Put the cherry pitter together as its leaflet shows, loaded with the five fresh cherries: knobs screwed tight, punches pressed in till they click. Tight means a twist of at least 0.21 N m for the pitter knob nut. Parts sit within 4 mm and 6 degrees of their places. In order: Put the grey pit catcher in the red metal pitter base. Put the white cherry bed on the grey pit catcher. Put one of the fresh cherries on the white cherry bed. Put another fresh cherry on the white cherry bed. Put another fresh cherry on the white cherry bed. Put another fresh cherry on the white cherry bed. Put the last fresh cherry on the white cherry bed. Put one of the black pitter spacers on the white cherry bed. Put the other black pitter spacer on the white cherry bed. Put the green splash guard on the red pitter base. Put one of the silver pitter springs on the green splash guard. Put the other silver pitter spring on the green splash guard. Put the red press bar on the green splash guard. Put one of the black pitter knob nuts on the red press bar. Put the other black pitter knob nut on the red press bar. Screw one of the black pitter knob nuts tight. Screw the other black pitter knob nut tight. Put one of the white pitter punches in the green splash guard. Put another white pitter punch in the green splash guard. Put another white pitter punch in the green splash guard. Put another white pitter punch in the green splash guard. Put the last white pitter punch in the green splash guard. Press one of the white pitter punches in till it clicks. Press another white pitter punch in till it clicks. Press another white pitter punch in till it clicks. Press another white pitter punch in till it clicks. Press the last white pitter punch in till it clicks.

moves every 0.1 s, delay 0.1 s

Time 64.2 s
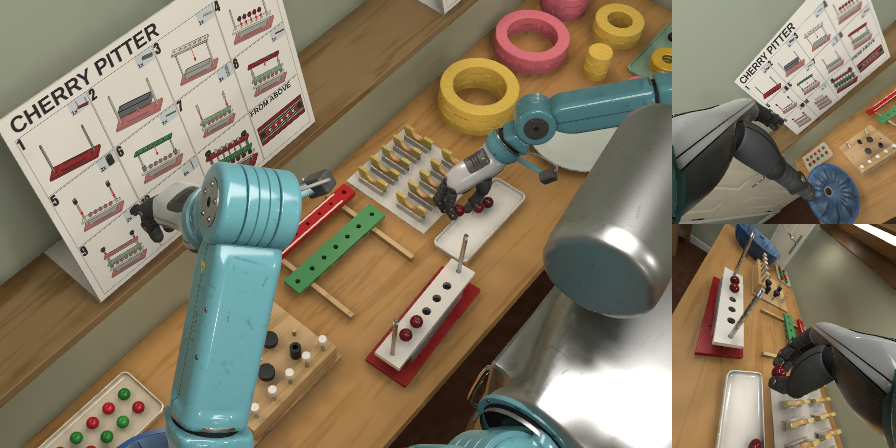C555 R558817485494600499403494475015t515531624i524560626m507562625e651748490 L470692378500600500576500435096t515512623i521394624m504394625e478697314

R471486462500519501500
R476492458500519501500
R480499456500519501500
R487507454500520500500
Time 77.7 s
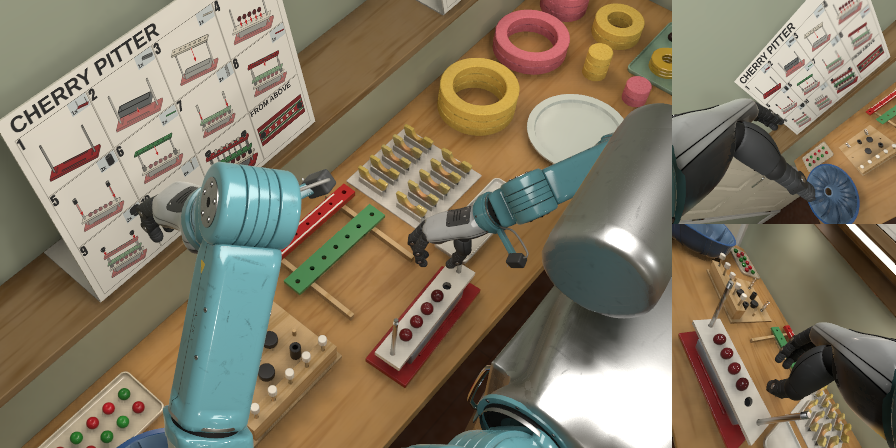C555 R547808455493600502402493516029t515524625i524569625m506569625e638766486 L470692378500600500576500435096t515512623i521394624m504394625e478697314

R507488548499481500500
R513498549499481500500
R518509546499481500500
R522517543500481501500
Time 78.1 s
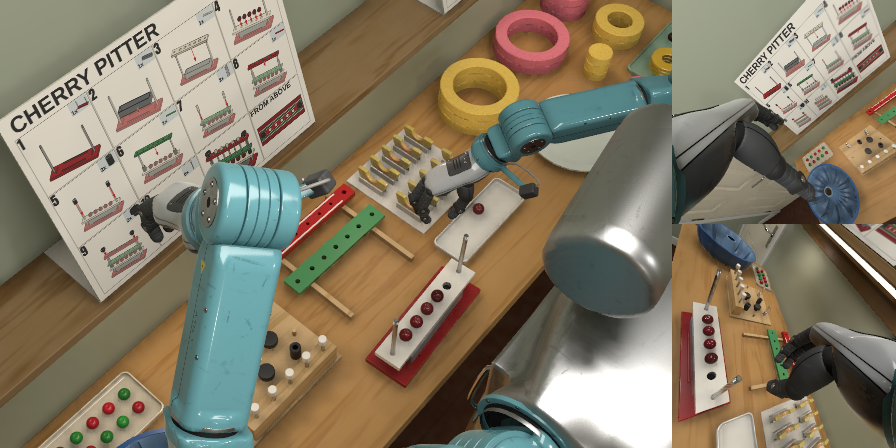C555 R549802474494600499401494488029t515525625i524569625m506569625e647750491 L470692378500600500576500435096t515512623i521394624m504394625e478697314

R526523539500480501500
R527528535500480500500
R527532531500480500500
R526535527500480500500
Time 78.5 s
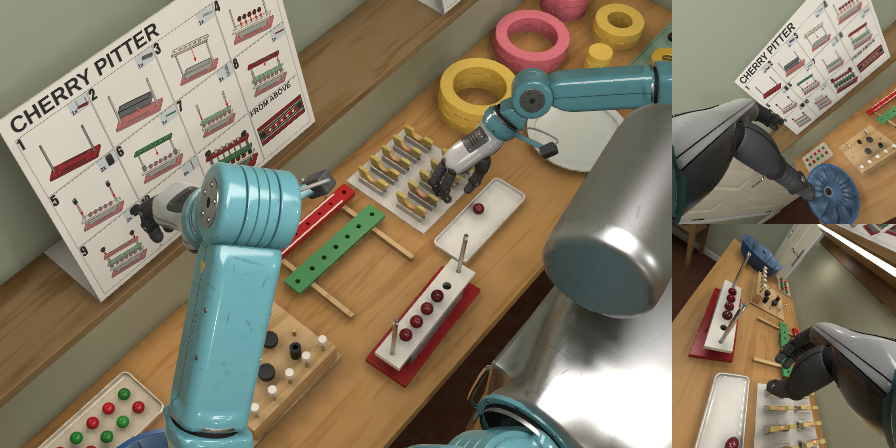C555 R559810491493600497408493461029t515525625i524569625m506569625e651747490 L470692378500600500576500435096t515512623i521394624m504394625e478697314

R524537524501480500500
R522538521501481500500
R517534517501484500500
R511525512500489499500
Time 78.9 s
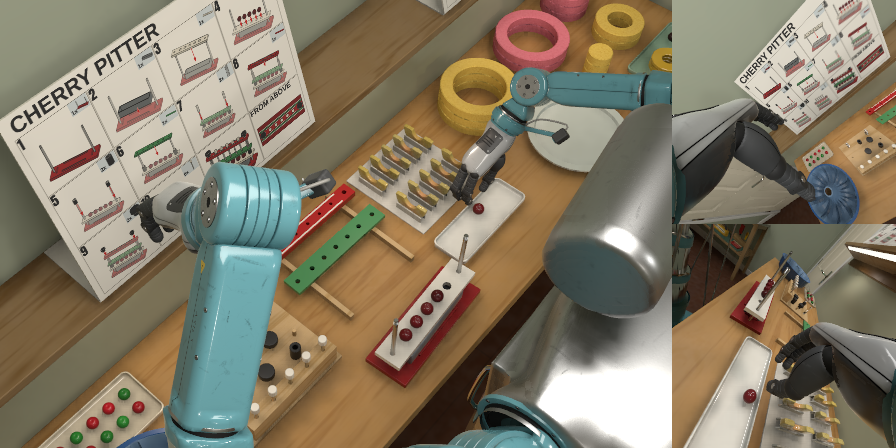C555 R570826502494600495423492437029t515525625i524569625m506569625e647754489 L470692378500600500576500435096t515512623i521394624m504394625e478697314

R506515507501493499500
R503507503
hold
hold
